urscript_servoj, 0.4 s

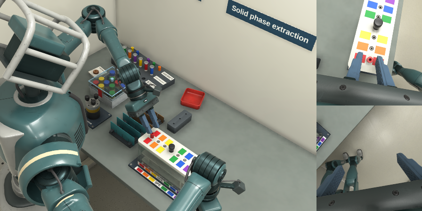R joints 102 77 -82 110 -80 108 -145, 381 -380 277, 0 0 -100, 0 -100 0, 110. L joints 102 44 -103 129 -103 51 31, 395 43 189, 28 -47 -84, -86 -52 0, 28. Torso joints 442. Base. Camera 59 -855 1188, 27 68 -68, 95 -32 6
servoj([1.7874, 1.3428, -1.4293, 1.9233, -1.4015, 1.8835, -2.5317]) # right
rq_move(0) # right
servoj([1.7737, 0.7734, -1.8042, 2.2465, -1.8061, 0.8961, 0.5490]) # left
rq_move(191) # left
set_torso([0.442])
set_base([0.000, 0.000, 0.0000])

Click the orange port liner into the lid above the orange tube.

servoj([1.7844, 1.3450, -1.4310, 1.9252, -1.4037, 1.8793, -2.5326]) # right
servoj([1.8154, 0.9696, -1.8234, 2.2367, -1.7733, 0.9458, 0.5536]) # left
set_torso([0.444])
